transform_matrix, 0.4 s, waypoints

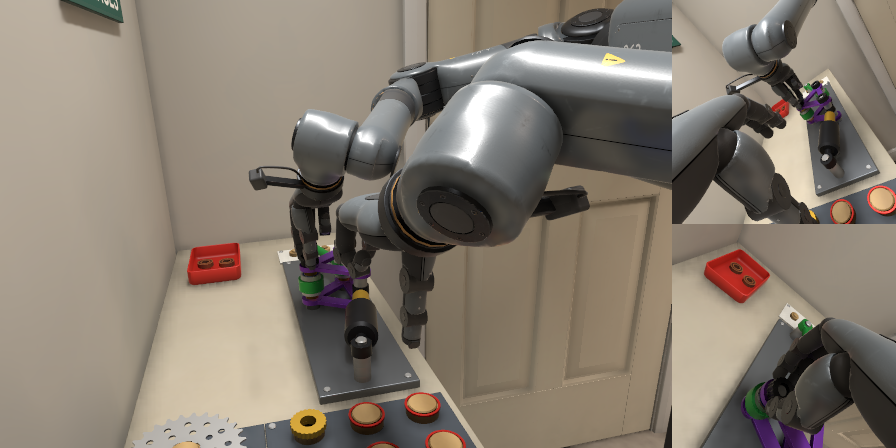R 575 -155 103, 0 0 -100, 9 -100 0, 19, tips 16 28 123, 25 63 124, 6 64 124, -14 43 57. L 517 150 183, 8 -32 -94, -25 91 -33, 96, tips 17 13 122, 29 -106 123, 6 -108 124, -13 -40 67. Base. Camera 602 582 395, -10 -95 -31, -99 12 -5
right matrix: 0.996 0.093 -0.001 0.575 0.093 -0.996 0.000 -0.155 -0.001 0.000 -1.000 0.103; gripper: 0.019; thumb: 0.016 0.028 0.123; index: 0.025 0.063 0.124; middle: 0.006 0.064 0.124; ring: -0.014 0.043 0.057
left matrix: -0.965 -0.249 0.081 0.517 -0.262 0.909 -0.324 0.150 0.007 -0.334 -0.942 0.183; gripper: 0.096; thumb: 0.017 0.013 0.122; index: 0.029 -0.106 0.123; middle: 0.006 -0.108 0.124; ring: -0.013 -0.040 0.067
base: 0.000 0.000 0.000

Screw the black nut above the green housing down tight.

right matrix: 0.996 0.093 0.000 0.575 0.093 -0.996 0.000 -0.156 0.000 0.000 -1.000 0.103; gripper: 0.005; thumb: 0.021 0.062 0.109; index: 0.024 0.048 0.119; middle: 0.006 0.047 0.116; ring: -0.013 0.042 0.057
left matrix: -0.965 -0.249 0.081 0.517 -0.261 0.909 -0.324 0.149 0.007 -0.333 -0.943 0.183; index: 0.029 -0.106 0.124; middle: 0.006 -0.107 0.124; ring: -0.013 -0.040 0.066
